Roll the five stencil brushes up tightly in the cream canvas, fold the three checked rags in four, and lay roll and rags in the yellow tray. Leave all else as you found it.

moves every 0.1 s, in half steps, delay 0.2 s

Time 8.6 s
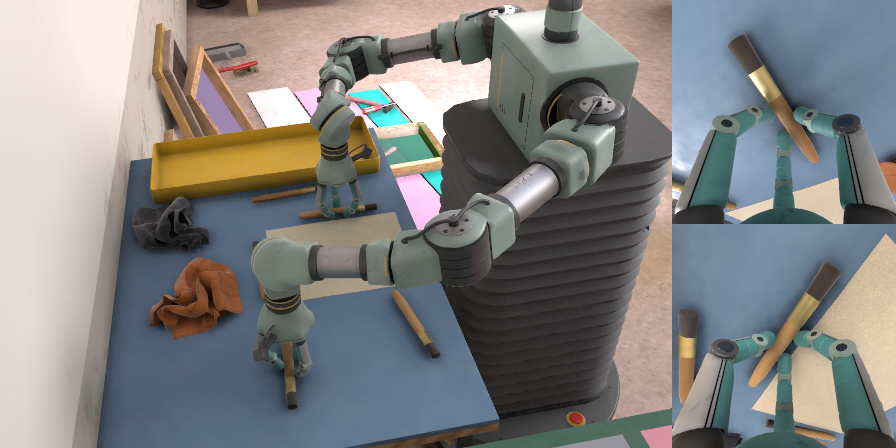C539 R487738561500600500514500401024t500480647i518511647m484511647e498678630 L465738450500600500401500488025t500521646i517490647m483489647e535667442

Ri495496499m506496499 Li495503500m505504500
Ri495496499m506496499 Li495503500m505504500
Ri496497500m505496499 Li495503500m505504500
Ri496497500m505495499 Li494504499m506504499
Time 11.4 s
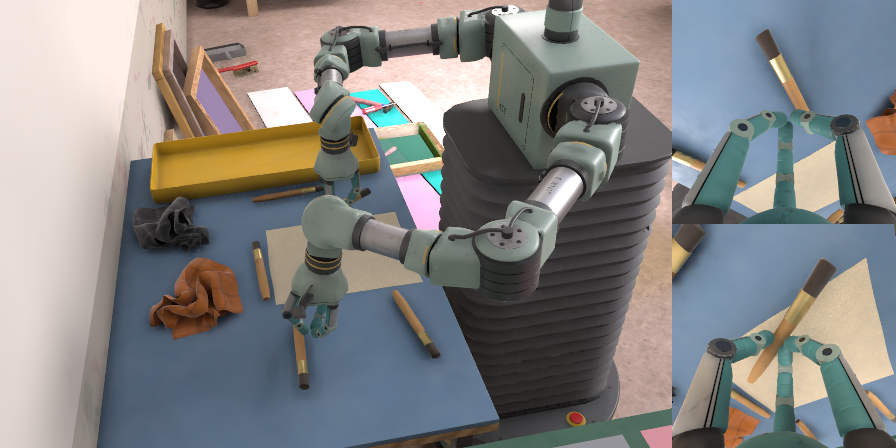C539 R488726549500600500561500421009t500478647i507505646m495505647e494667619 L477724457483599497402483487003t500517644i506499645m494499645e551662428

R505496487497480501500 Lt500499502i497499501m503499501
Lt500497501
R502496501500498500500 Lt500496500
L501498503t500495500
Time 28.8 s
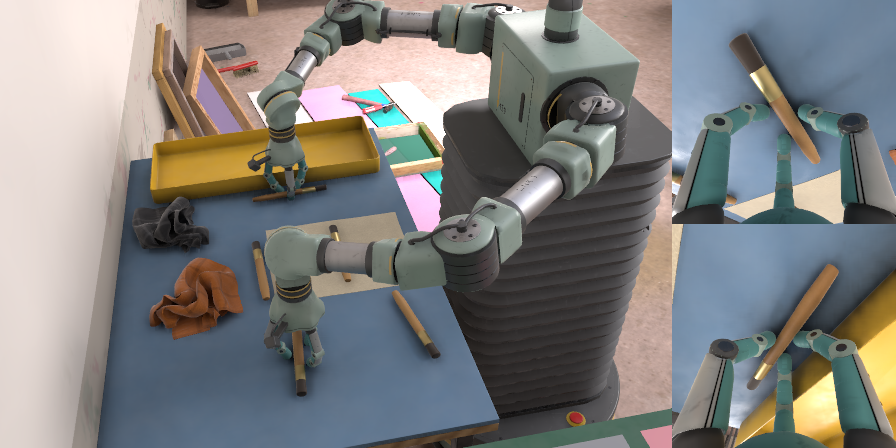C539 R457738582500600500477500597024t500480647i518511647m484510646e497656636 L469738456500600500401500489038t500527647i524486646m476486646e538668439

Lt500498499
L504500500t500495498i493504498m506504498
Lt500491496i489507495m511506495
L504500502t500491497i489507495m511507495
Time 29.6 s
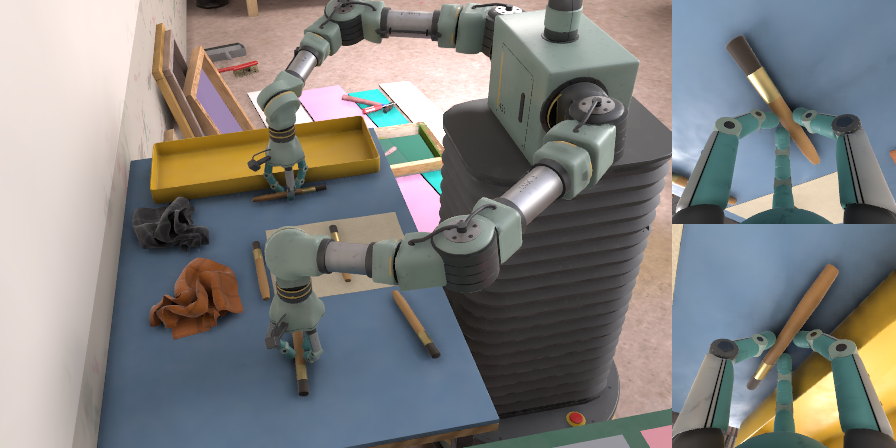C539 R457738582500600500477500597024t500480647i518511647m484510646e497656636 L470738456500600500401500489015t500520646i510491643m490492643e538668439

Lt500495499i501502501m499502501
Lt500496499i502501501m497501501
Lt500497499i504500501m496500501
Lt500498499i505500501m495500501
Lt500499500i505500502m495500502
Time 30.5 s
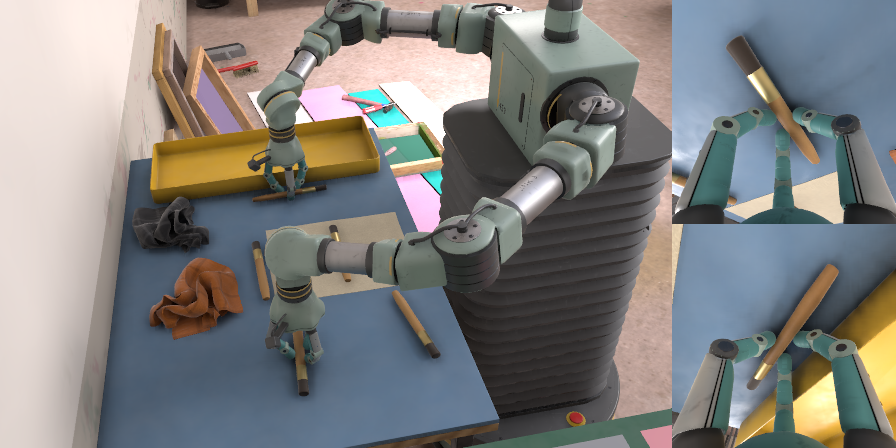C539 R457738582500600500477500597024t500480647i518511647m484510646e497656636 L470738456500600500401500489022t500520646i515490645m485490645e538668439

Rt500503498i497497498m503497499 Lt500499500m498501501
Rt500506497i492495496m507495497 Li502501500
Rt500510496i488492494m511493495 Lt500498499i500502499m500502499
Lm501502499
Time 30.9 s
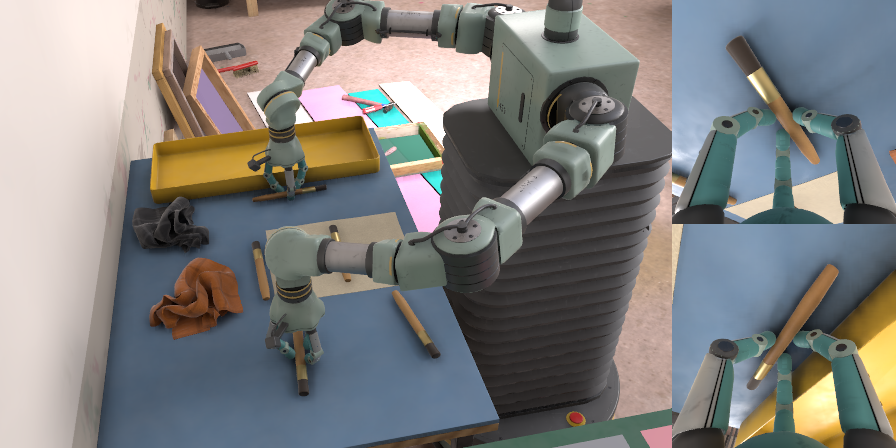C539 R457738582500600500477500597023t500481647i517511646m484510646e497656636 L470738456500600500401500489022t500520646i515489645m485489645e538668439

Rm507494496 Li500502500
Rt500507497i497495498m503495498 Lt500495499i497503499m503503499
Rt500505498i500497499m500496499 Lt500492497i493506496m507506496
Rt500504499i502498501m498497501 Li493506496m508506496
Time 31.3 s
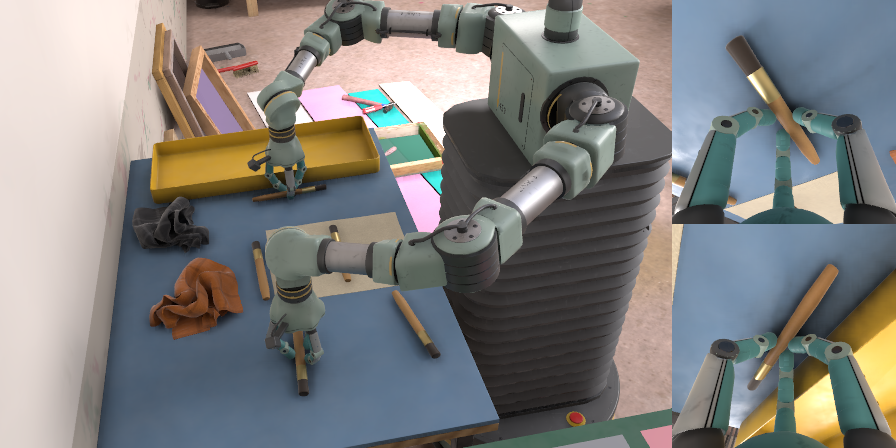C539 R457738582500600500477500597012t500482646i509509643m491509643e497656636 L470738456500600500401500489022t500520646i515490645m485489645e538668439

Rt500502499i504499501m497498501 Lt500493497i495505497m505505497
Rt500502499m496499501 Lt500494498i499503500m501503499
R502500501t500501499i505500501m495499501 Lt500495499i501502501m499502501
Rt500501500i504500502 Lt500497499i503501501m497501501
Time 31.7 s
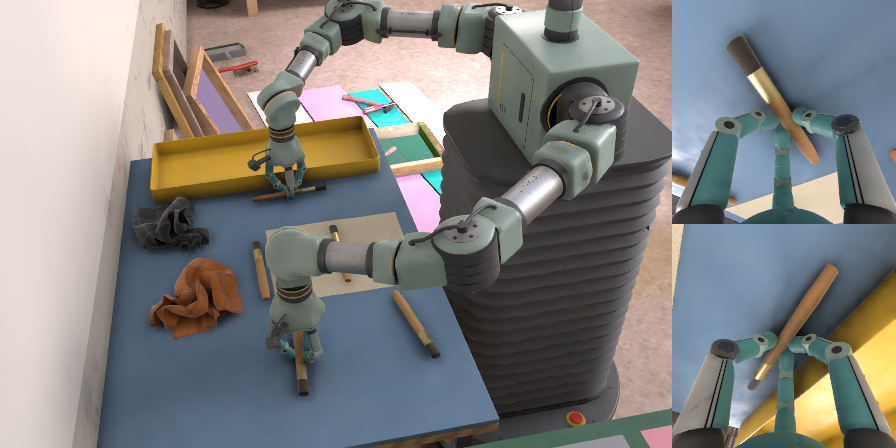C539 R457738582500600500477500597014t500482646i510509644m491509644e497656636 L470738456500600500401500489016t500520646i511491643m489491643e538668439

R503496499t500503499i501498500m499498500 L504498502t500498500i504500502m496500502
R504486497t500507498i496496498m504495498 L504490502t500499500i505500502m495500502
R503474495t500508497i494495497m506495497 L503478506i505500502
R504462493t500506498m504496498 L507466516501500503500m496500501
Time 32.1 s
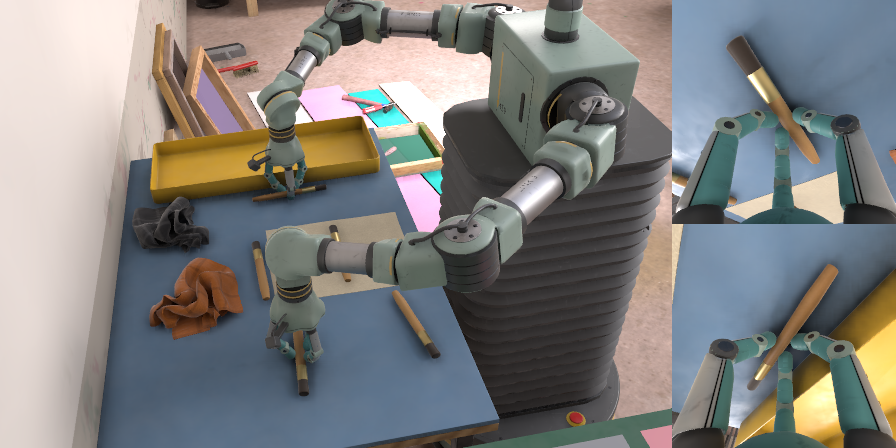C539 R457738582500600500477500597018t500481646i514510645m488509645e497656636 L470738456500600500401500489018t500520646i512490644m488490644e538668439

R504456493t500503499i499498500m501498500 L514460528501500507500t500500499m498500501
R504454493t500494503i507503504m492504504 L520464543499500511500t500502500i502499501m497499501
R504456493 L523470554499498511500m498499501
R504464493t500495501 L520478554499498511500
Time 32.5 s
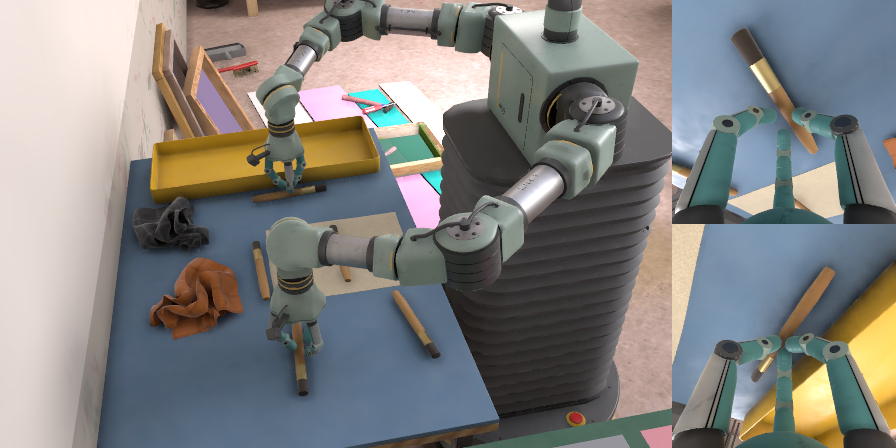C539 R457733581500600500477500597006t500488644i509506643m492505643e497653636 L470734458498600500401498489022t500519646i516491646m483490646e539666438

Rt500498500 L513486535
hold
hold
hold
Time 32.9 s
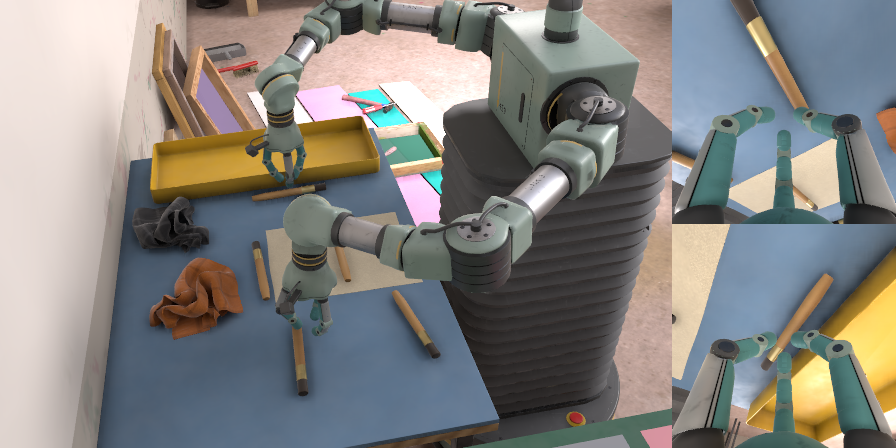C539 R458727580500600500477500597021t500481647i516509647m484509647e497649636 L473730467492600499401492488026t500521646i518490646m482489647e541665435

hold
hold
hold
hold
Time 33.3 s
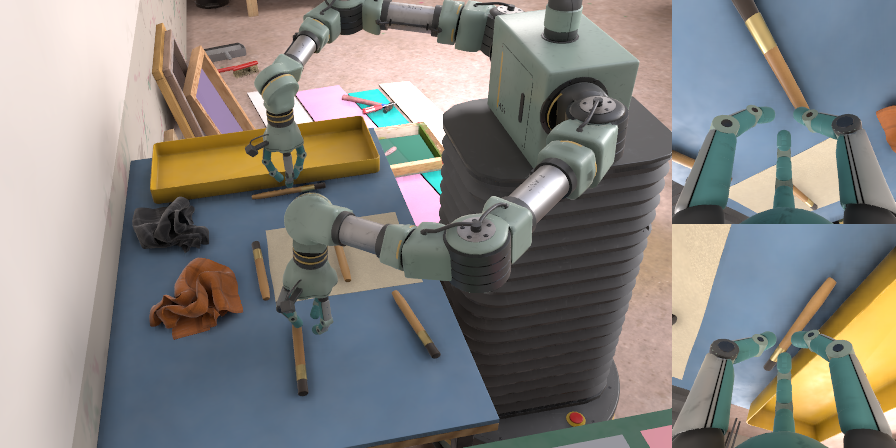C539 R458727580500600500477500597021t500481647i516509647m484510647e497649636 L473730467492600499401492488026t500521646i518490646m482489647e541665435

hold
hold
hold
hold
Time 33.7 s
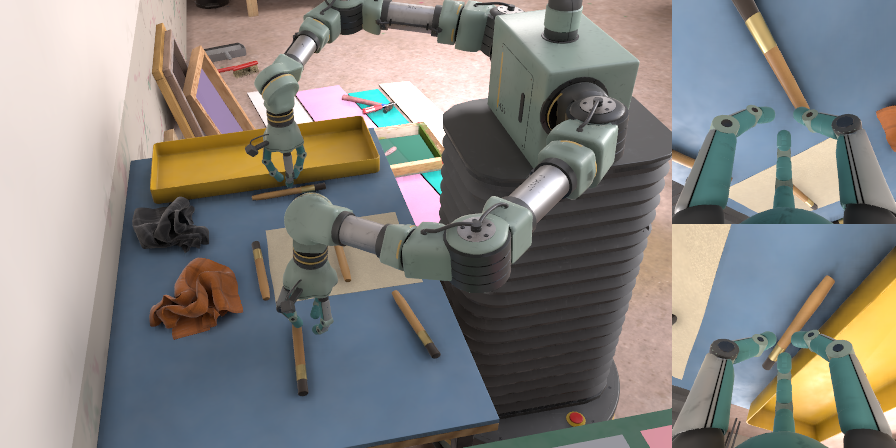C539 R458727580500600500477500597021t500481647i516509647m484510647e497649636 L473730467492600499401492488026t500521646i518490646m482489647e541665435

hold
Lt500508503i507496502m494496502
Lt500526506i522487505m478487505
Lt500543505i536479505m466481504
Lt500545499i542476499m458476498
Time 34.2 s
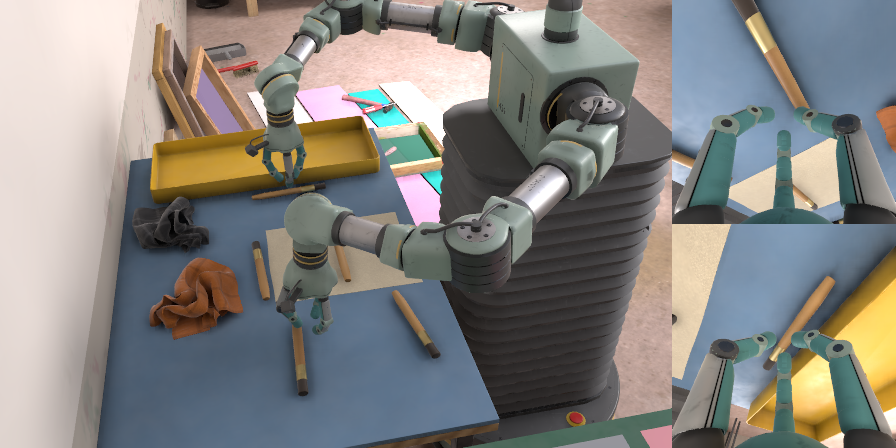C539 R458727580500600500477500597021t500481647i516509647m484510647e497649636 L473730467492600499401492488029t500523647i519489647m480489647e541665435

Lt500531495i530483495
Lt500518495i519489494m480488495
Lt500510497
Lt500505498
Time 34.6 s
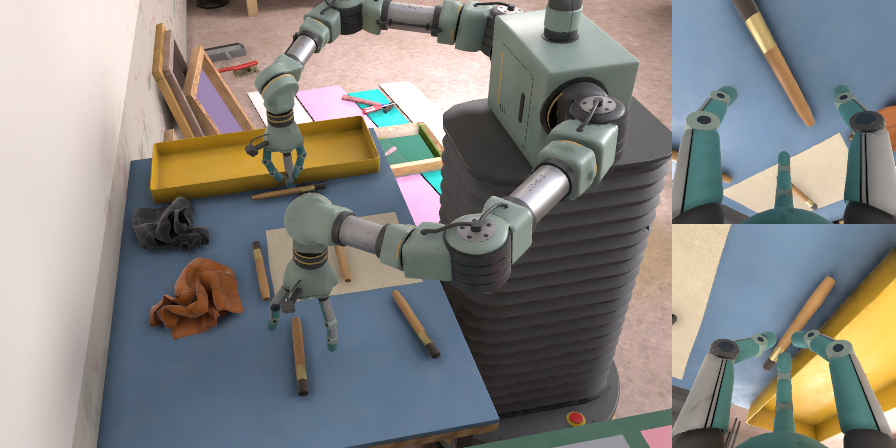C539 R458727580500600500477500597021t500481647i516509647m484510647e497649636 L473730467492600499401492488128t500573650i562464650m438465650e541665435

Lt500503499
Lt500487500i493504500m507504500
L501496498i489506500m510506500
Lt500489500i490506500m509505500
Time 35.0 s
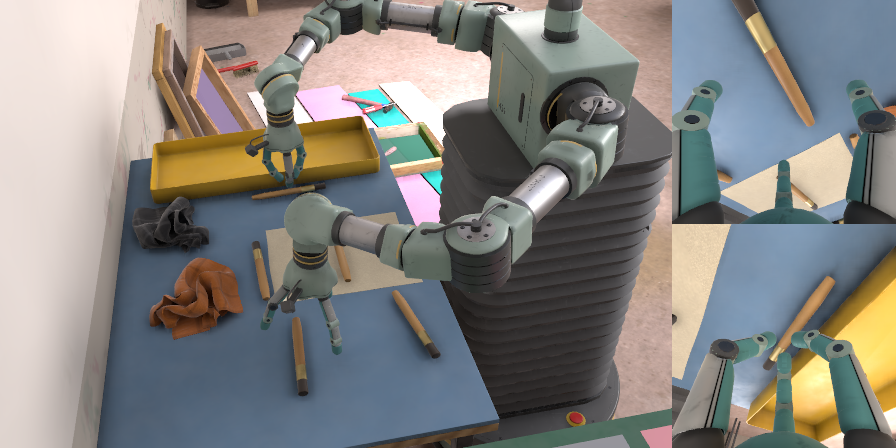C539 R458727580500600500477500597021t500481647i516509647m484510647e497649636 L473730467492600499401492488142t500583647i570459647m429459647e541665435

L500496496t500494499i491505499m508505499
L500498496t500495499i490506499m508505499
L499498493499500497500t500495500i490506500m509505500
L499498493t500494500i489506500m510506500
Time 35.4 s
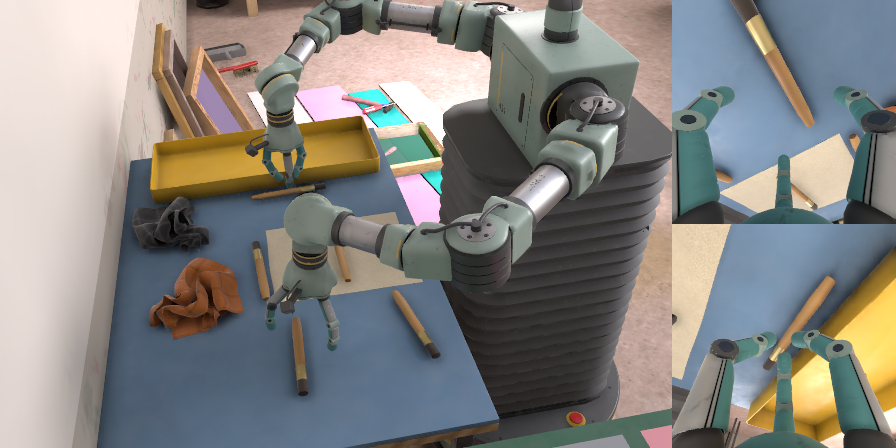C539 R458727580500600500477500597021t500481647i516509647m484510647e497649636 L473730467492600499401492488119t500568647i558467647m441466647e541664435

L499498493t500493500i489506500m510506500
L499498493t500492500i489506500m510506500
L499498493501500498500t500492500i489506495m510506498
L499498493t500492500i490506491m510506494
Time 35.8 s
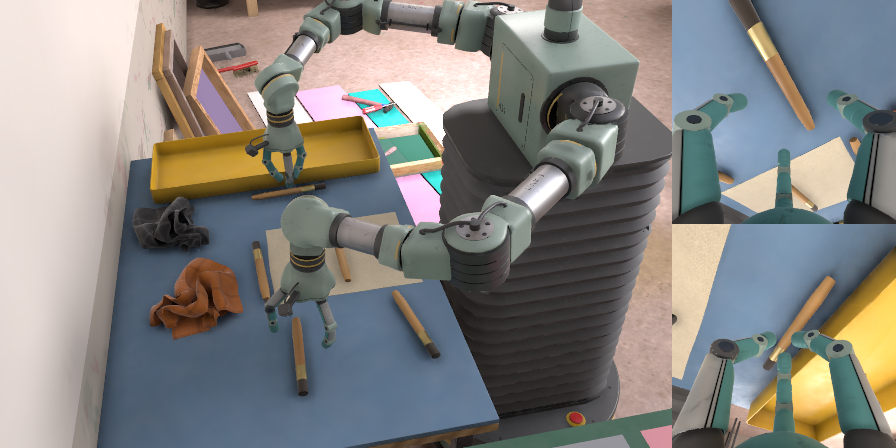C539 R458727580500600500477500597021t500481647i516509647m484510647e497649636 L473730465493600499401493488095t500560647i545474646m453473647e541664436

L499496493t500492500i489507487m510506490
L498496492t500491499i492505491m511506488
L498496492499500497500t500488493i497502495m504502494
L499498493t500488490i498501499m504502496
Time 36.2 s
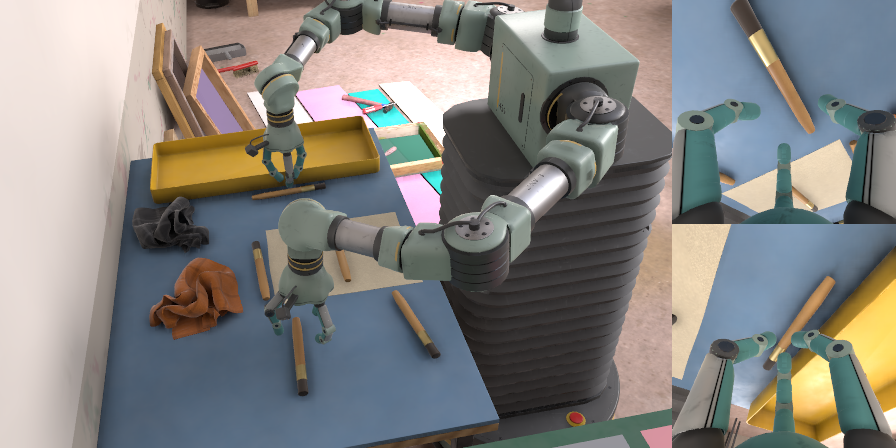C539 R458727580500600500477500597021t500481647i516509647m484510647e497649636 L472730464494600499401494488067t500550647i531482637m466481641e541664436

L499498493t500488488m503502498
L499498493t500492495i498501499m501501499
L499498493501502498500t500499502i494503498m504502498
L499498493t500502502i499500500m501500500
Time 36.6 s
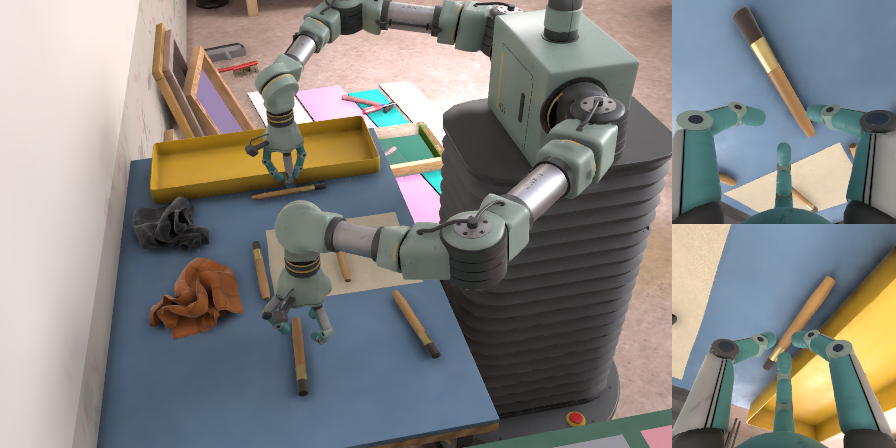C539 R458727580500600500477500597021t500481647i516509647m484510647e497649636 L472730462496600499401496488048t500534637i526485633m473484633e540664436

L498496492t500499497i501499501
L498496492t500499497i501499500m501501500
L499496493499500497500t500497498i497502498m504503498
L499498493t500500499i500501499m501501499
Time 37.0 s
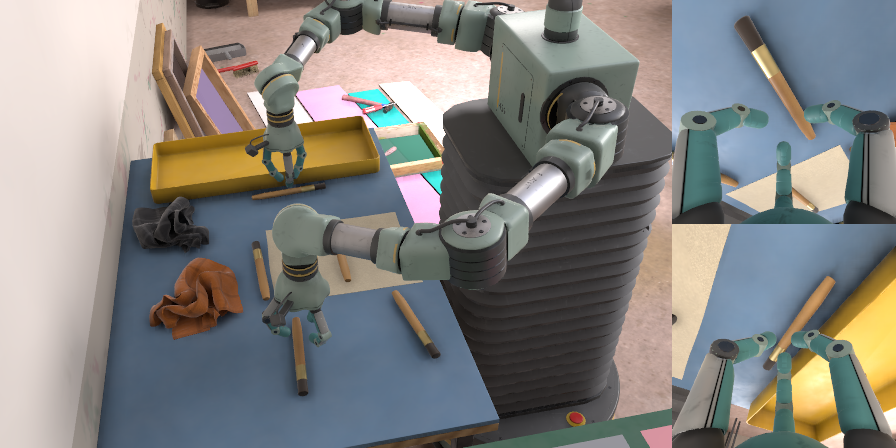C539 R458727580500600500477500597021t500481647i516509647m484510647e497649636 L471730460497600500401497489044t500533636i524486632m475485633e540664437

L499498493t500497498i497502499m503502499
L498498495t500499499i503498501m497498501
L499498493
L499498493501500498500
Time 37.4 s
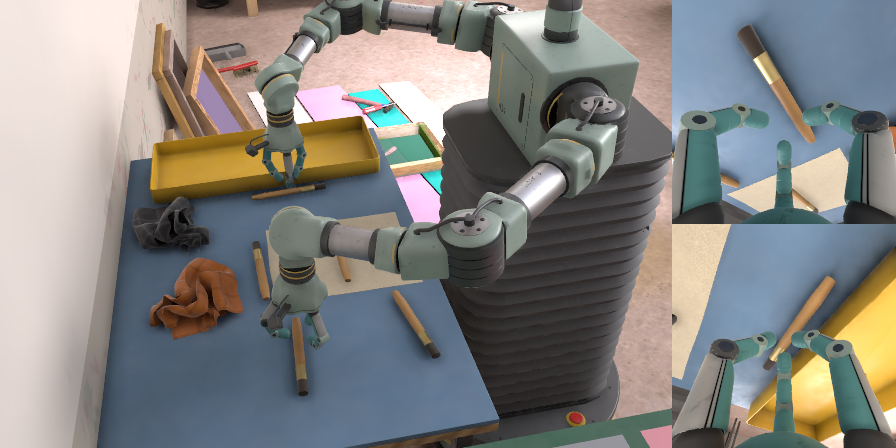C539 R458727580500600500477500597021t500481647i516509647m484510647e497649636 L471730459498600500401498489039t500530633i523487631m477487631e539663437

L499498493
L498496495499500497500
L498496495
L500496496
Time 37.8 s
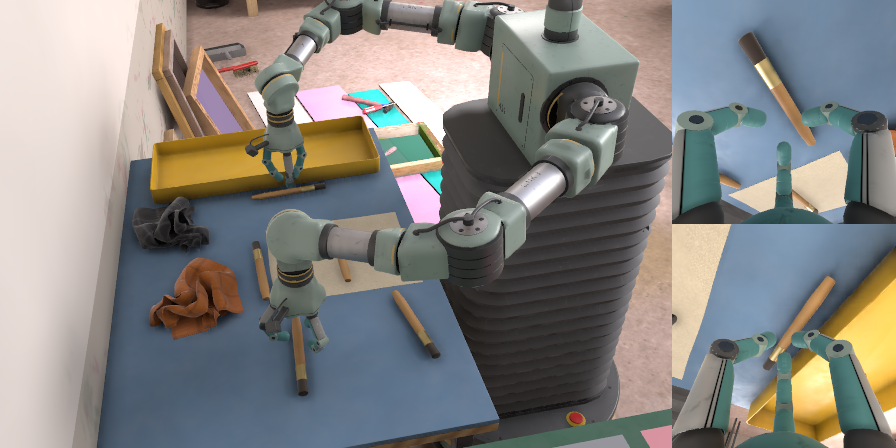C539 R458727580500600500477500597021t500481647i516509647m484510647e497649636 L470731457499600500401499489043t500530633i525485632m475485632e539663438

hold
hold
L503498499
hold
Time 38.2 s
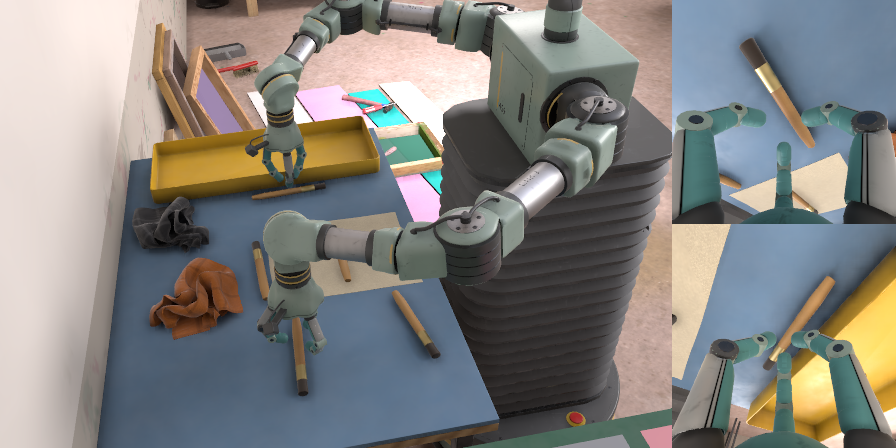C539 R458727580500600500477500597021t500481647i516509647m484510647e497649636 L470731456499600499401499489043t500530633i526485632m474485632e538663438

hold
L502496501
hold
L502500501
L504506502
L504512502
L504516502501500498500
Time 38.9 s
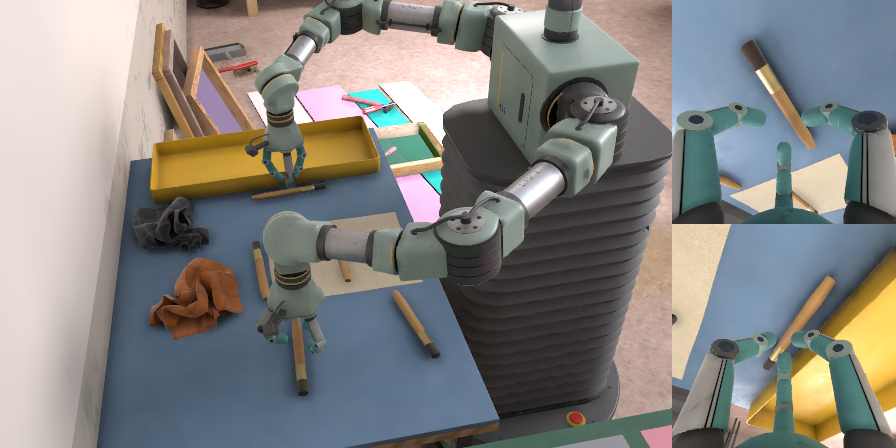C539 R458727580500600500477500597021t500481647i516509647m484510647e497649636 L469731456499600499401499489043t500530633i526485632m474485632e538663438

L504520502
L504524502
L505524503
L505524503
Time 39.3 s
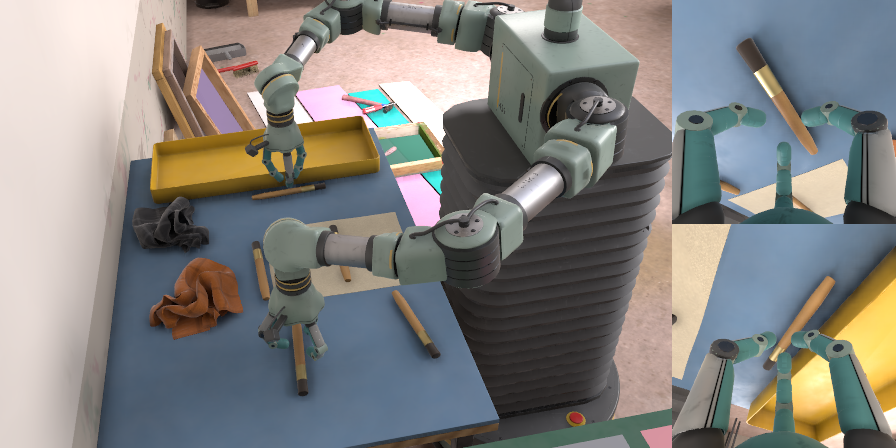C539 R458727580500600500477500597021t500481647i516509647m484510647e497649636 L470734456500600500401500489043t500530633i526485632m474485632e538665439

L505520503
L504518502
L502512501
L502508501
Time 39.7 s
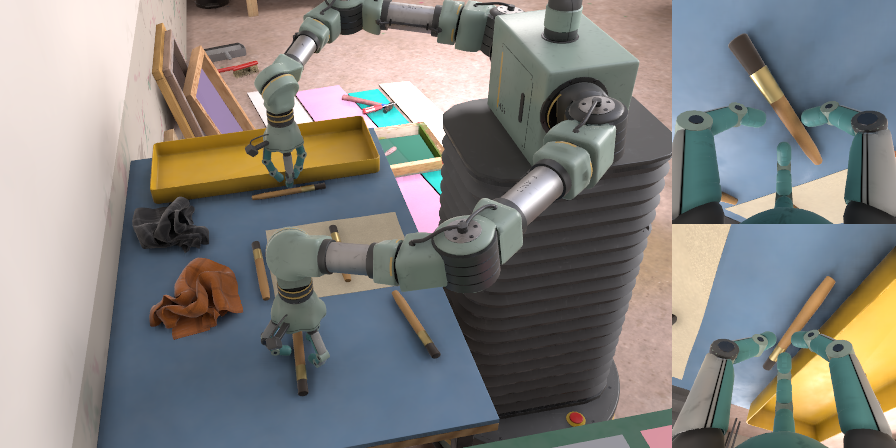C539 R458727580500600500477500597021t500481647i516509647m484510647e497649636 L470739456500600500401500489043t500530633i526485632m474485632e538668439

hold
L504500502
hold
hold
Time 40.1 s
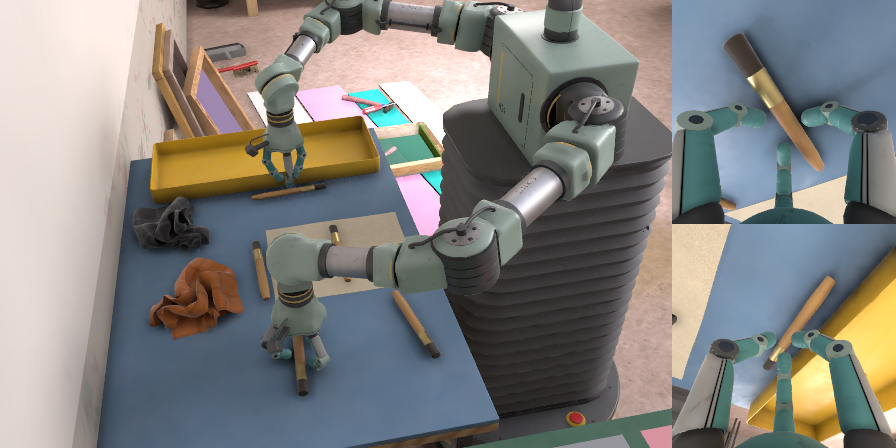C539 R458727580500600500477500597021t500481647i516509647m484510647e497649636 L470741456500600500401500489043t500530633i526485632m474485632e538669439

hold
hold
L502498501
L502500501
hold
L503502504
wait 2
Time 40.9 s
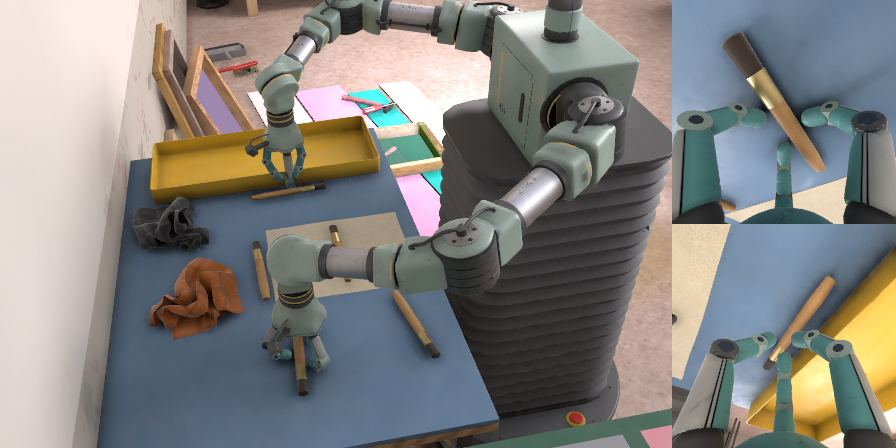C539 R458727580500600500477500597021t500481647i516509647m484510647e497649636 L470741456500600500401500489043t500530633i526485632m474485632e538669439

L502498501
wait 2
Lt500495500i497502500m503502500
Lt500494500m504502500
L502500501i496502500m504502500
Lt500497500i496502500m504502500
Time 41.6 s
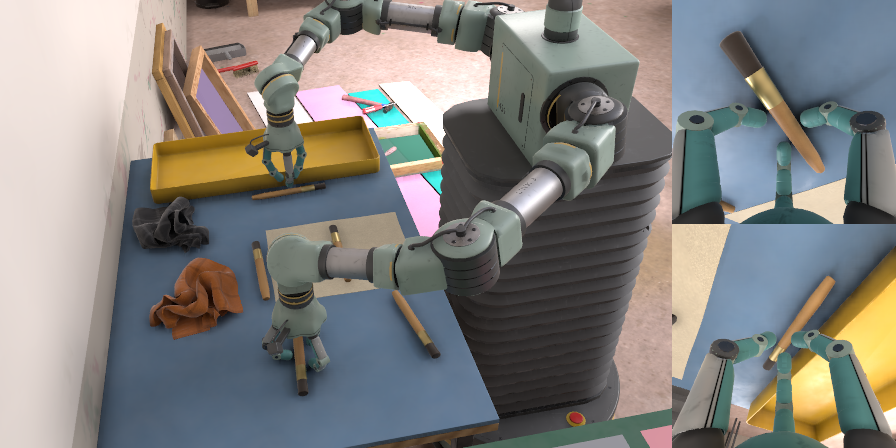C539 R458727580500600500477500597021t500481647i516509647m484510647e497649636 L470742456500600500401500489040t500527633i524486632m476486632e538670439

L504500502t500498500i496502500m504502500
Lt500498500i496502500m504502500
Lt500497500i496502500m504502500
Li496502501m504502501
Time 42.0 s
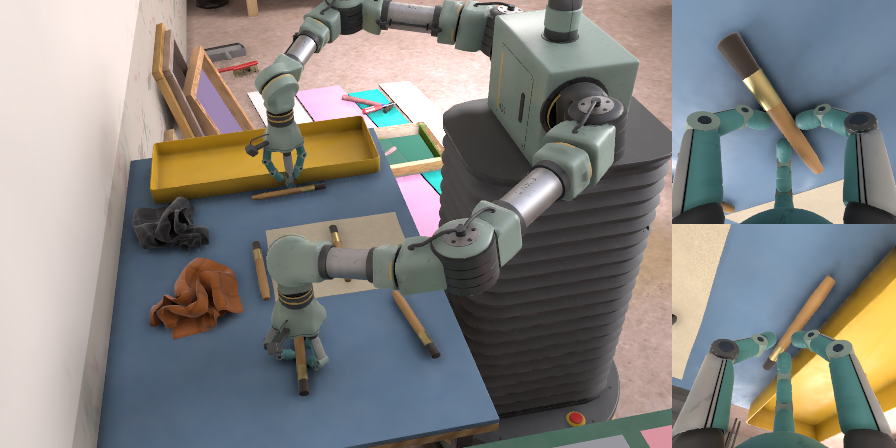C539 R458727580500600500477500597021t500481647i516509647m484510647e497649636 L470742456500600500401500489030t500522632i520488632m480489632e538670439

Lt500502501i496503501m501501501
Li496503500m499500500
Lt500502500i496503500
Lt500498499i499501499m502501499
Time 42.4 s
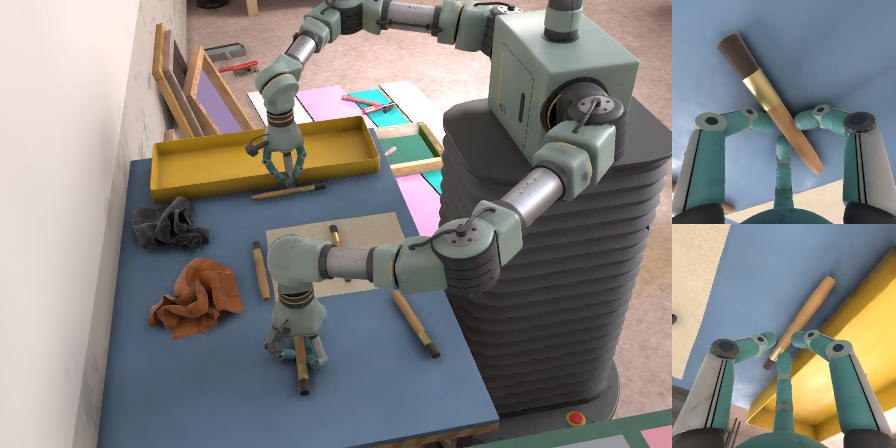C539 R458727580500600500477500597021t500481647i516509647m484510647e497649636 L470742456500600500401500489024t500522633i516490633m483490633e538670439

Lt500495499i498502498m505503498
hold
Lt500496499i498502498m504503498
Li498503499m502503499
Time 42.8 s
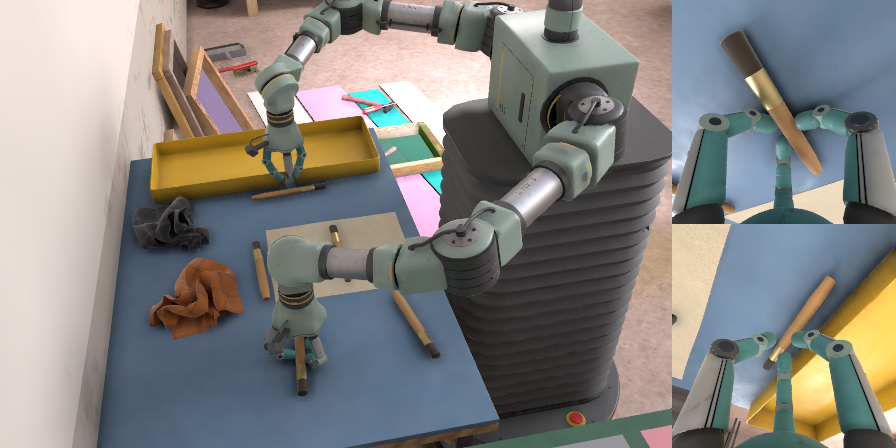C539 R458727580500600500477500597021t500481647i516509647m484510647e497649636 L470742456500600500401500489021t500522632i513491632m485490632e538670439

hold
hold
hold
hold
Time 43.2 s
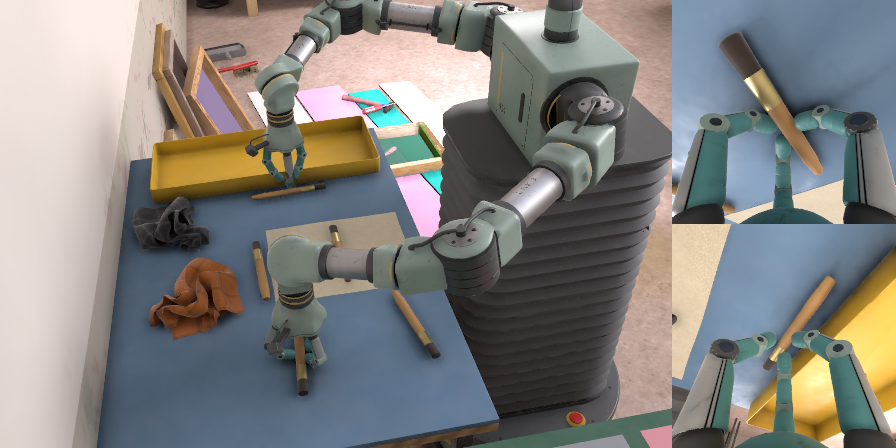C539 R458727580500600500477500597021t500481647i516509647m484510647e497649636 L470742456500600500401500489019t500521632i513491632m487491632e538670439

hold
hold
Li499504499m500504499
hold
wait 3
